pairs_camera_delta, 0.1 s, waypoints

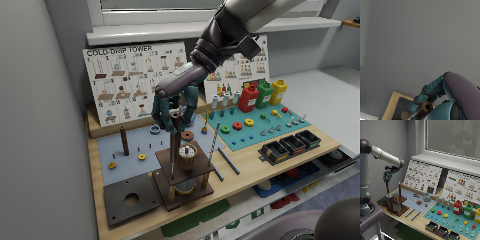R -10 15 411, -5 90 43, -96 9 -28, 7, tips 15 34 124, 23 53 125, 6 59 126, -9 40 61, -20 38 55. Base. Camera 1383, 6 -78 -63

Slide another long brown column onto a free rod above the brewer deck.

position x=-3 y=+43 z=+36 rotation rx=+0.4 ry=+0.0 rz=+0.0 grip=-7 thumb thumb_x=+1 thumb_y=+15 thumb_z=-5 index index_x=-1 index_y=-6 index_z=-2 middle middle_x=+0 middle_y=-9 middle_z=-4 ring ring_x=+0 ring_y=+0 ring_z=+1 little little_x=+0 little_y=+0 little_z=+0 | base forward=-1 left=+0 turn_left=+0.0
